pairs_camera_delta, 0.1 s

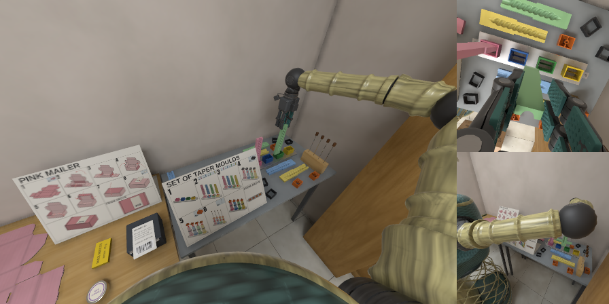R 299 -156 835, -1 75 66, 89 -30 35, 34. Base. Camera 722, 0 -74 -67

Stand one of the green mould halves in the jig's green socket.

position x=+20 y=-19 z=+29 rotation rx=+0.6 ry=+0.0 rz=-0.6 grip=-4 | base forward=+0 left=+0 turn_left=+0.0
